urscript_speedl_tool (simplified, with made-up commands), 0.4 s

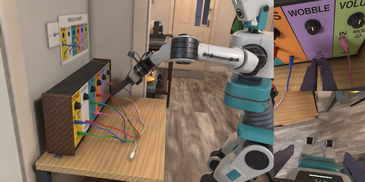R 319 72 1178, 0 100 0, 47 0 88, 128. L -101 408 1050, -72 69 9, 13 0 99, 10. Camera 499, 1 35 94, 100 -4 0

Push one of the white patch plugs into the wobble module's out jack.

right: speedl(in_tool([0.000, 0.000, 0.000, 0.00, 0.00, 0.00]), a=5)
right: rq_move(0)
left: speedl(in_tool([-0.023, -0.001, 0.039, 0.00, 0.00, 0.00]), a=5)
left: rq_move(255)
